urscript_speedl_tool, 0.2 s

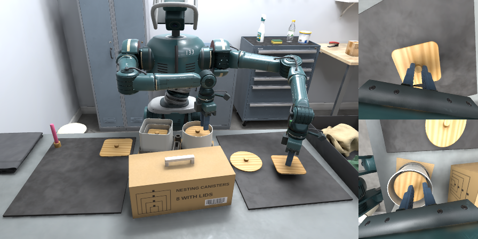R 110 549 919, 1 100 0, 30 0 -95, 23. L 442 636 788, -1 100 0, -47 0 -88, 19. Base. Camera 696, 0 49 87, 100 0 0

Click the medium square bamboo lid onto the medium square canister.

speedl(in_tool([0.000, 0.000, 0.000, 0.00, 0.00, 0.00]), a=5) # right
rq_move(201) # right
speedl(in_tool([0.000, 0.000, 0.000, 0.00, 0.00, 0.00]), a=5) # left
rq_move(233) # left
set_base([0.000, -0.006, 0.01])
